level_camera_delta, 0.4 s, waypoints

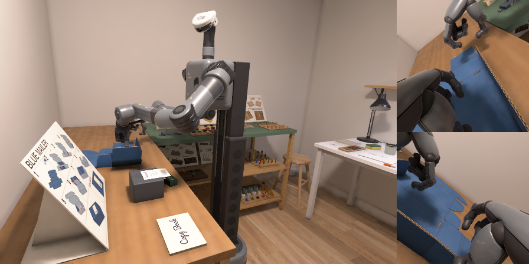R -371 365 1294, -24 97 -9, -90 -26 -36, 28, tips 17 16 108, 27 77 109, 6 44 75, -13 40 66. L -371 378 1106, 1 100 0, 50 0 -87, 28, tips 17 -16 108, 27 -77 109, 6 -44 75, -13 -40 66. Base. Camera 452, 1 25 97, 100 -4 0

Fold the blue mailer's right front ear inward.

R500500500500500500501t500500500i500500500m500500500r500500500 L504571501499502501501t500500500i500500500m500500500r500500499 B500500500
